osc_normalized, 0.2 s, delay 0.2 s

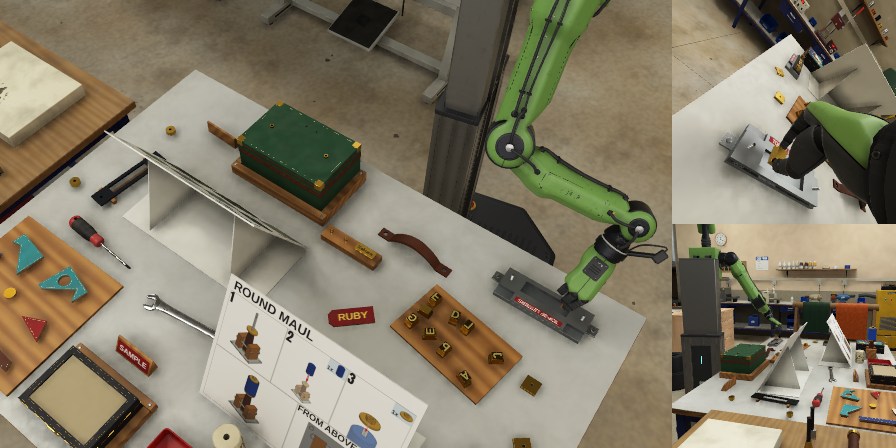R 261 -471 884, -19 5 -98, -27 -96 1, 9, tips 15 29 124, 16 61 126, 7 45 62, -10 43 55. Base. Camera 119 -1312 2150, -25 53 -81, 91 41 -1

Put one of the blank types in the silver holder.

[0.001, -0.003, -0.004, 0.007, 0.003, 0.014, 1.00, 0.000, 0.000, 0.000, 0.000, 0.000, 0.000, 0.000, 0.000, 0.000, 0.000, 0.000, 0.000, 0.000, 0.000, 0.000]
